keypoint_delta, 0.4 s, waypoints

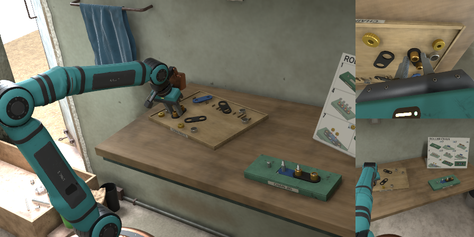R -141 916 1804, 21 92 32, -83 0 56, 31. Camera 1809, -7 46 88, 99 14 0

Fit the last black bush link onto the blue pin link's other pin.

R499501500475499518526499483
